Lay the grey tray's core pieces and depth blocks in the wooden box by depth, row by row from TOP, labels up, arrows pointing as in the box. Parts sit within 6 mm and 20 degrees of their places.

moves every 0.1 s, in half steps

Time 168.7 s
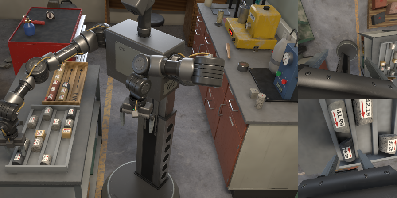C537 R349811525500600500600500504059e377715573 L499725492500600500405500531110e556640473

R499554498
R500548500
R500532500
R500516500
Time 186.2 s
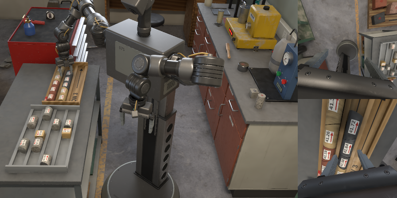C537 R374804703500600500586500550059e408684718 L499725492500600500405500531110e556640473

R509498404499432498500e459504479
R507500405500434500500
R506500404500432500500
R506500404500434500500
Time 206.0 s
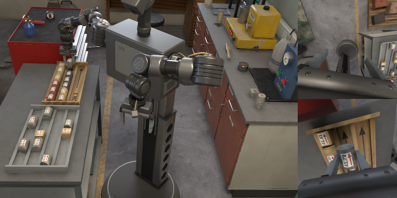C537 R372806740500600500600500504047e423707723 L499725492500600500405500531110e556640473

hold
hold
hold
R500508497501500502500
R500520497
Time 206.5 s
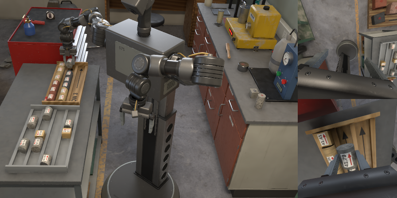C537 R372807740500600500600500504047e422708722 L499725492500600500405500531110e556640473

R500532500
R500538500
R502540499
R500538497
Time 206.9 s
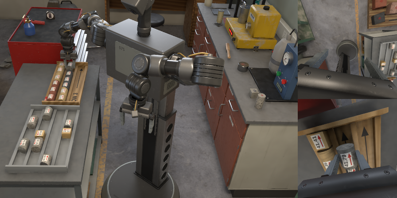C537 R372815740500600500600500504047e421713721 L499725492500600500405500531110e556640473

R500534497
R500526497
R500518497
R500512497
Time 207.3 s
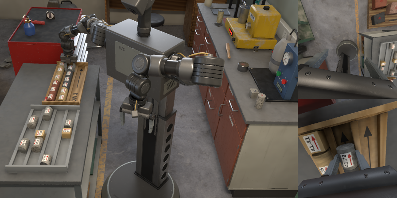C537 R372821740500600500600500504047e419717719 L499725492500600500405500531110e556640473

hold
hold
hold
R500502500500500500512
hold
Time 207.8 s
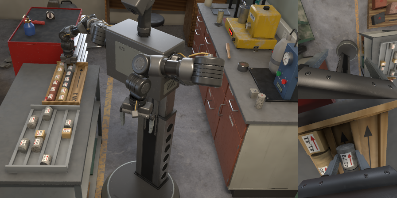C537 R372821740500600500600500504051e419718719 L499725492500600500405500531110e556640473

hold
hold
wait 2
R502480499500500500492
R502460499
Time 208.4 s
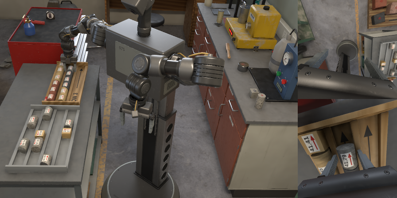C537 R372820740500600500600500504059e419717719 L499725492500600500405500531110e556640473

R503440500
R502430493500498500500e524458516
R499438462500488500500
R497456422500478500500
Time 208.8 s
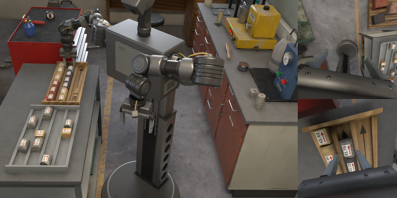C537 R372807737500600500600500507051e424709723 L499725492500600500405500531110e556641473

R497476388499470498500
R500490372499466498500
R502496362499462498500e492508496
R504500361500462500500
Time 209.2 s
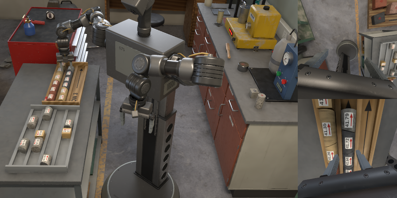C537 R372804713500600501596500530051e425707723 L499725492500600500405500531110e556640473

R505500363498462501500
R510500362497462500500
R511500366499464498500e430492478
R514500363499464498500e409486466
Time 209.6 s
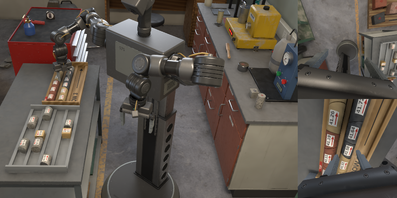C537 R374804685499600501585500553051e415708720 L499725492500600500405500531110e556640473

R518500362499462498500e402492457
R519500367499462498500e393494444
R519498367500462500500e364466418
R520498368500464500500e343444384
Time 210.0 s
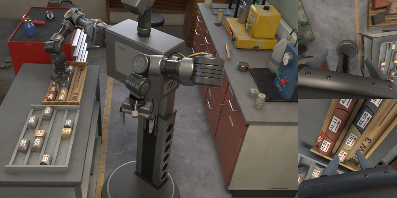C537 R377804657499600501567500574051e392704708 L499725492500600500405500531110e556640473

R525498367499464498500e345448356
R528500365499462498500e369476341
R532500367499462498500e400510346
R536500368499464498500e424532347
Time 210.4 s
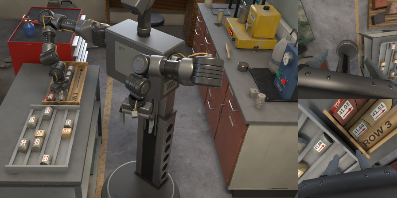C537 R383804630499600501546500589051e364698677 L499725492500600500405500531110e556641473

R540500367499464498500e438534338
R537500370500462500500e453528325
R539500369500462500500e468520324
R540502370500464500500e484514328
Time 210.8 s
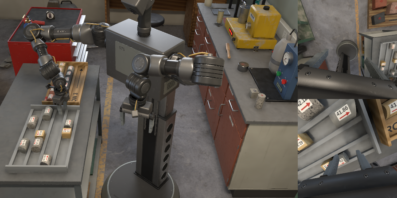C537 R391804604500600500521500598051e354705643 L499725492500600500405500531110e556640473

R542504376500464500500e502514337
R540508389500468500500e513512359
R533514415500476500500
R522518445498484501500
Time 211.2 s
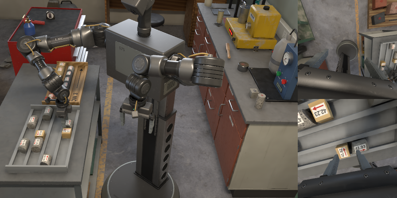C537 R398806583500600500501500600051e356707613 L499725492500600500405500531110e556640473

R511514475
R502506493
R500500500499500498500
hold
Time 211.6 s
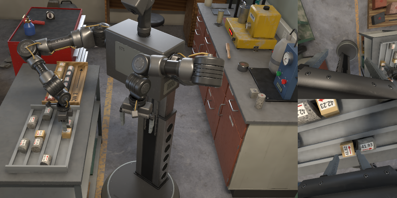C537 R400808578500600500496500600051e357709609 L499725492500600500405500531110e556640473

hold
R492510499
R484520500
R483522501
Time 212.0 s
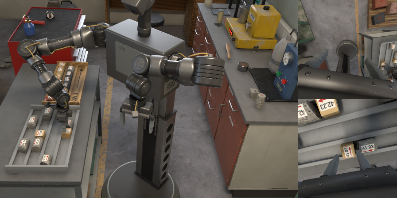C537 R399809577500600500496500600051e357710611 L499725492500600500405500531110e556640473

R487516500500498500500
R493508501
hold
R500500500
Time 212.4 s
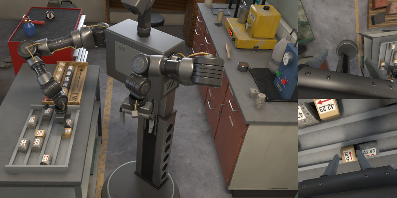C537 R397812578500600500495500600051e357711612 L499725492500600500405500531110e556640473

hold
hold
R500502500
R500508500
R500512500
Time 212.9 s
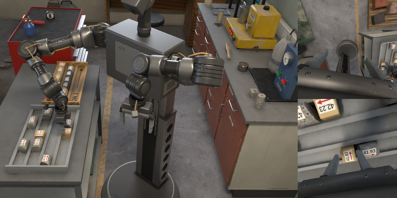C537 R397813578500600500495500600051e357712612 L499725492500600500405500531110e556640473

R500512500
R500510500
R500512500
R500512500
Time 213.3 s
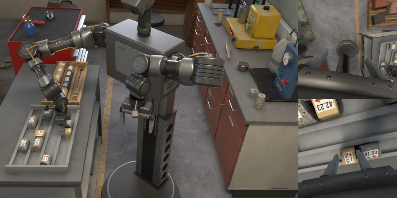C537 R397815578500600500495500600051e357714612 L499725492500600500405500531110e556640473

R500512500
R501512502
R501512502
R500512500
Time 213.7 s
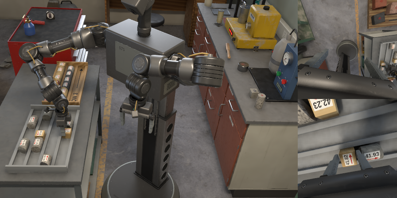C537 R397818578500600500495500600051e358715612 L499725492500600500405500531110e556640473

R499512498
R500510500
hold
hold
